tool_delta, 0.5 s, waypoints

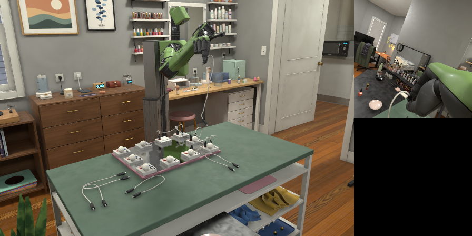R 120 116 1260, 2 85 -52, -42 -47 -78, 0, tips 14 35 124, 16 57 126, 7 44 66, -10 42 59. Base. Camera 1415, -1 29 96, 100 2 0

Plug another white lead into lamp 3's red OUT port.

R500500500500500500499t501508498i501493498m500500500r500500500 B500500500
